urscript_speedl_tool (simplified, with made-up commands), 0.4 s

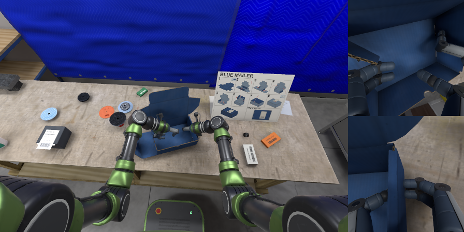R 104 868 478, -23 83 51, 95 7 31, 4, tips 0 -19 128, 12 2 129, -12 2 129. L -27 821 390, 34 94 3, 94 -34 -6, 41, tips 0 29 129, 12 -28 131, -12 -29 131. Base. Head 3 57. Camera 1792, 0 84 54, 100 0 0

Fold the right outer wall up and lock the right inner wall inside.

right: speedl(in_tool([-0.002, 0.001, -0.001, 0.00, 0.00, 0.00]), a=5)
right: rq_move(255)
right: set_thumb([0.000, -0.003, 0.002])
right: set_index([0.000, -0.002, -0.003])
right: set_middle([0.000, -0.001, -0.004])
left: speedl(in_tool([-0.001, 0.034, -0.092, 0.00, 0.00, 0.00]), a=5)
left: rq_move(173)
left: set_thumb([0.000, 0.000, 0.000])
left: set_index([0.000, 0.000, 0.000])
left: set_middle([0.000, 0.000, 0.000])
set_base([0.000, 0.000, 0.000])
set_head([0.00, 0.00])
